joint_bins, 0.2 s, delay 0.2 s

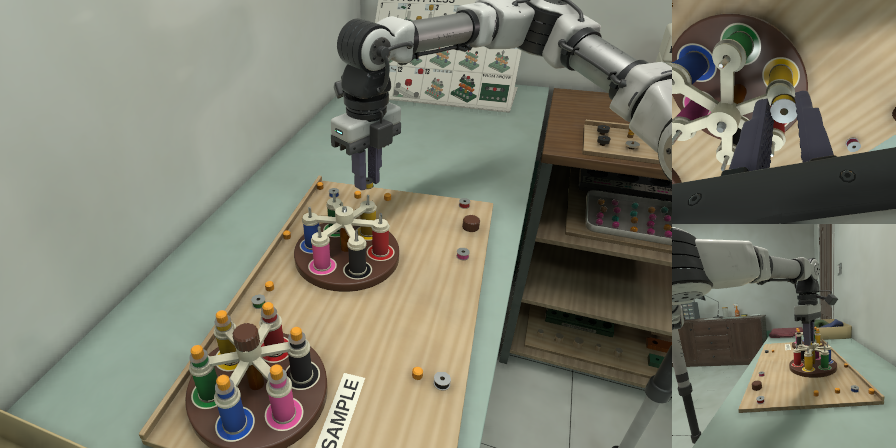R joints 47 102 -83 107 -77 93 -95, 710 62 135, 1 0 -100, -41 -91 0, 20. Torso joints 523. Base. Camera 406 742 576, 39 -71 -58, -89 -45 -5

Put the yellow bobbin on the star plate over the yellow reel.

127 128 128 128 128 128 129 1 128 128 128 128
